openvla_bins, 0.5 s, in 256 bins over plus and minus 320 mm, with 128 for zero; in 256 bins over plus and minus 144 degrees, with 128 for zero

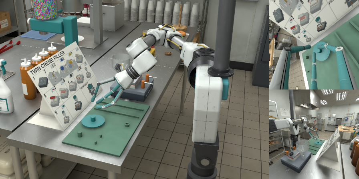R -170 60 1402, -75 61 26, 65 63 42, 26, tips 0 -20 198, 17 10 198, -16 10 198. Base. Camera 808, 2 -89 -46

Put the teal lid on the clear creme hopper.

128 131 129 128 128 128 53 128 126 129 130 129 129 126 129 129 128 128 128
